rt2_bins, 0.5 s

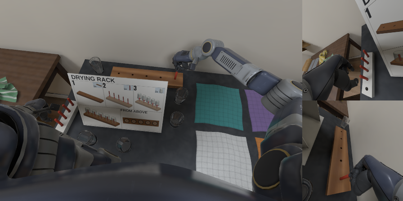R 593 -91 116, 1 0 -100, 50 87 0, 0, tips 22 44 81, 18 45 124, 6 43 75, -10 40 66, -22 38 60. L 250 478 151, -11 11 -99, -86 -51 4, 14, tips 15 -27 124, 15 -68 126, 6 -44 74, -10 -40 66, -21 -39 60. Base. Head 6 64. Camera 93 7 727, 43 4 -90, 10 -99 0

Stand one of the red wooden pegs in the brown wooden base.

0 127 128 125 128 128 128 255 128 128 128 128 128 128 128 128 128 128 128 128 128 128 128 128 128 128 128 128 128 218 128 128 128 128 128 128 128 128 128 128 128 128 128 128 128 128 128 128 128 128
